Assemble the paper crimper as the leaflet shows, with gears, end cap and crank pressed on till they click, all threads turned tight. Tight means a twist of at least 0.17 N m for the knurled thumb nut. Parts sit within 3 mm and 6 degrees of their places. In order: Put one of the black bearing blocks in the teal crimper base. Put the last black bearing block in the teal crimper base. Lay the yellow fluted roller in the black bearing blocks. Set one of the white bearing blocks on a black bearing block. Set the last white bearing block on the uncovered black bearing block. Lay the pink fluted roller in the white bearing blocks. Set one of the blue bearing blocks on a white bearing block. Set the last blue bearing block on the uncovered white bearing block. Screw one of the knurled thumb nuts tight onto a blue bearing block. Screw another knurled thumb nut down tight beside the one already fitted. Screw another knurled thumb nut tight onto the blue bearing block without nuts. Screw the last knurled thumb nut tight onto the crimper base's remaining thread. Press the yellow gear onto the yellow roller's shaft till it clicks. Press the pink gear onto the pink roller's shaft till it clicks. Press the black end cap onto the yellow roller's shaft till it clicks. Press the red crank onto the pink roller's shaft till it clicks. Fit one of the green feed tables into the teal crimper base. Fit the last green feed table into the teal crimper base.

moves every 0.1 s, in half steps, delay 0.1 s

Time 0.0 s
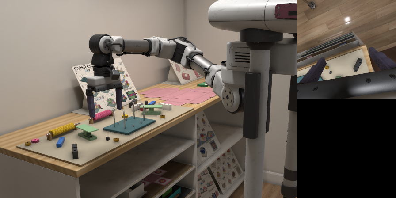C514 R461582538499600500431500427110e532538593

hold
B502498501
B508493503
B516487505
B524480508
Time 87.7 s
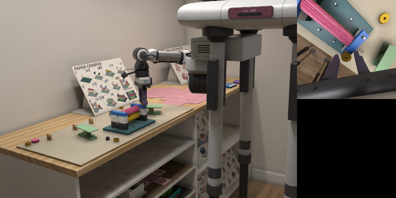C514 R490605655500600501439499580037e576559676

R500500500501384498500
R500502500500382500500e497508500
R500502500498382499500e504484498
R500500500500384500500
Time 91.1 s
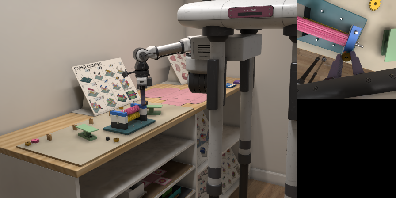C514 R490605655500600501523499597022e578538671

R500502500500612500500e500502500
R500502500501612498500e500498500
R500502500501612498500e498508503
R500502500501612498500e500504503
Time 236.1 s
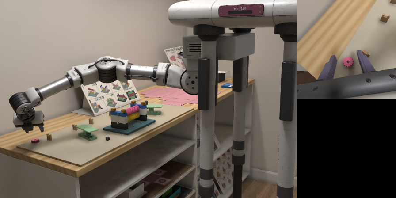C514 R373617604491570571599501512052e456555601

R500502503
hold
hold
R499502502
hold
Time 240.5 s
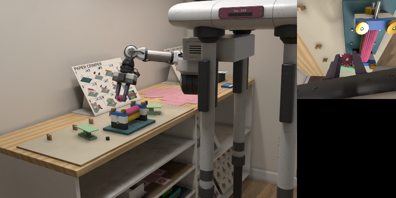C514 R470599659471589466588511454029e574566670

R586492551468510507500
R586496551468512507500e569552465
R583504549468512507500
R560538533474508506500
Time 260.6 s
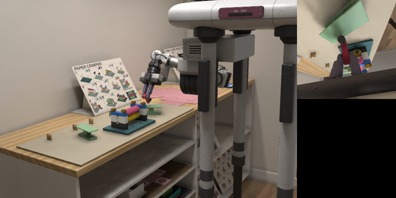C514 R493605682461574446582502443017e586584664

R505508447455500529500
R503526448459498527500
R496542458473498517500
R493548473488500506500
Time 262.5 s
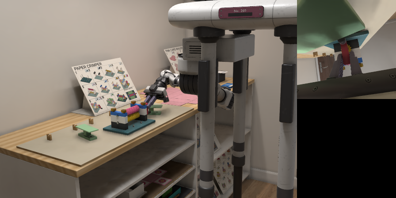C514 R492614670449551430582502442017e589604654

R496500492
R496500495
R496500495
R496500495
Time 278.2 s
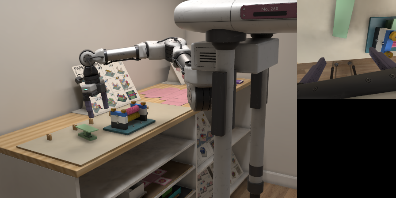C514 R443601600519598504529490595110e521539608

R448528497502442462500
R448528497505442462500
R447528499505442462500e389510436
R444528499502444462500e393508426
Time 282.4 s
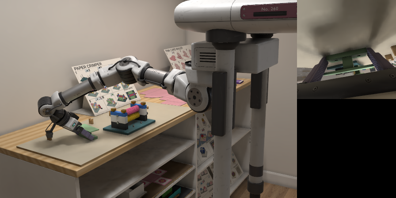C514 R427627610552571547433500575099e480554586

R503444502500498500500
R509418504500492500500
R520406507500484500500
R536406516501474498500
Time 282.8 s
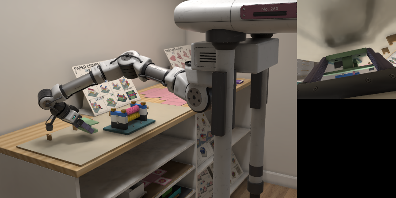C514 R428615610550572549430499571099e486543588

R551416522500462497500
R566438528498450499500e609424541
R575456529498442499500e633456558
R581476531500438500500e648492568
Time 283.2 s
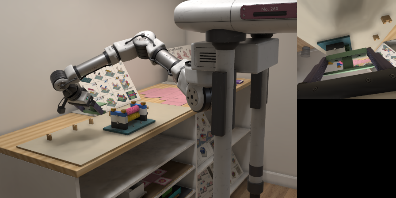C514 R440599615532571563411500546099e509527597

R580490530500438500500e659518566
R581500528500438500500e667542558
R580502525500436500500e680564544
R580502525500436500500e691560521
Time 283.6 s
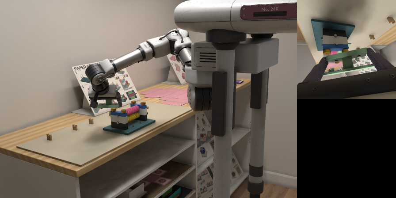C514 R457597621500571570400500500099e545535610

R582502526500436500500e696540487
R581502524500436500500
R582504519500436500500
R584506520500436500500
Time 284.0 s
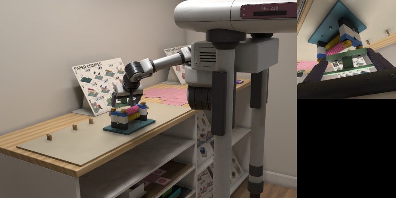C514 R475597626467571562412501453099e587542602

R582510519500438500500
R567534516500448503500
R548564512500462503500e560528447
R517586514500480500500e517536493
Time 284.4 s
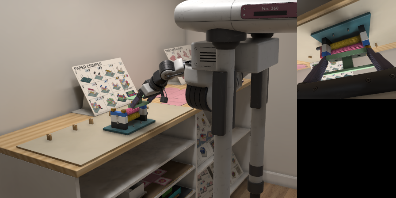C514 R491603629444570544438500421099e611548585

R491588516e490552525
R472566519e475554539
R468538521
R480514515
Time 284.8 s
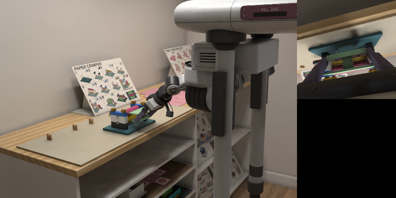C514 R488618633442571541443501418099e607558591

R492504504
hold
hold
hold
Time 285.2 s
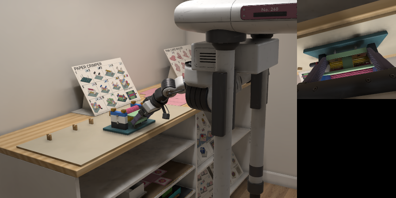C514 R486620635442571541443501418099e606558592

R499500502
R497502505
R497504505
R497506505500500497500
R499506504
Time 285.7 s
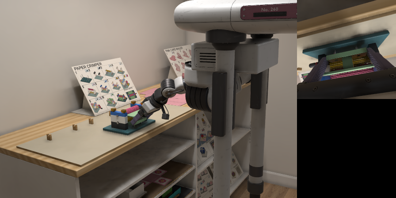C514 R485621636443571541443501418099e605559593

R500506503
R500508500
R500508500
R500508500
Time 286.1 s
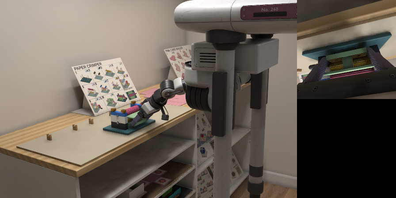C514 R486622636443571541443501418099e604560594

R500508500
R500508500
R500508500
hold
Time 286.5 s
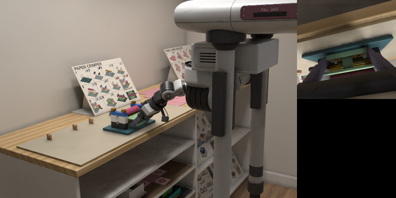C514 R486624636443572541443501418099e604561594

R501502498
hold
hold
R500500500500500500511
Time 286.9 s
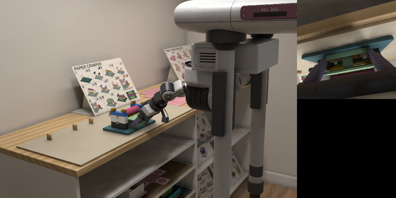C514 R486624636443571541443501418099e605562594

hold
hold
hold
R504498498
R515482489
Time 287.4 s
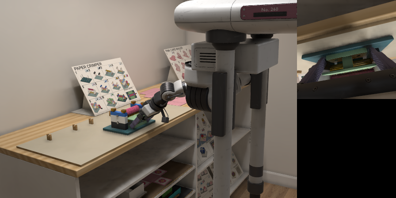C514 R486624636443571541443501418110e605561593

R529460479498500499500
R537440475494500491500
R539428476487500481500e498392472
R527426483479500468500e477406491
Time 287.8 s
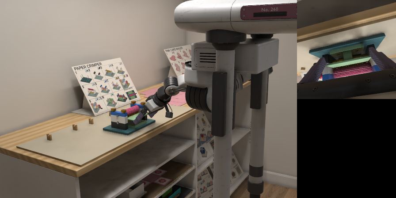C514 R493612631448577538442501418110e608545587

R514426490473500461500e458442517
R506426492469500458500e443472538
R509426491470500456500e438488546
R510426490470498456500e430496551
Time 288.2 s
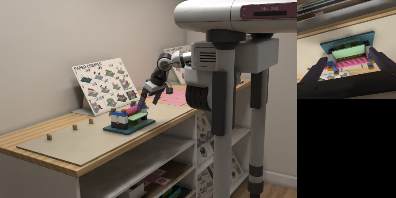C514 R496598629470593523442501419110e598537593

R509426491470498459500e422496550
R507438493474500464500e431498542
R506454495483500473500e444490527
R502476497490500486500
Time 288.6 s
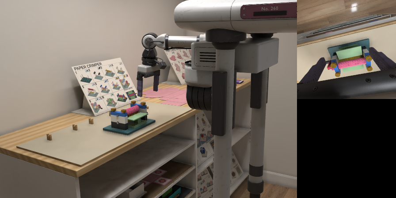C514 R497584627496600503443501418110e585536601

R500492500496500495500
R500500500
hold
hold
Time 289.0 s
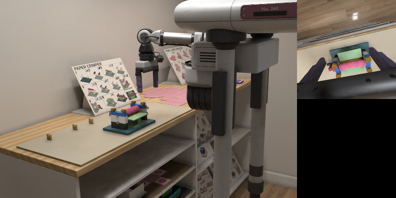C514 R498582627500600500443500418110e583535601

hold
hold
hold
hold
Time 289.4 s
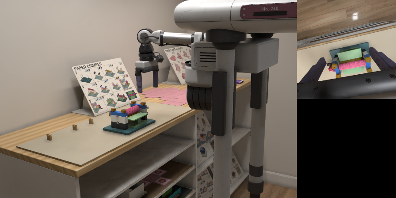C514 R498582627500600501443501418110e583535601

hold
hold
hold
hold
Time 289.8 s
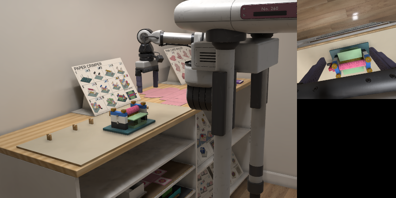C514 R498582627500600501443501418110e583535601

done
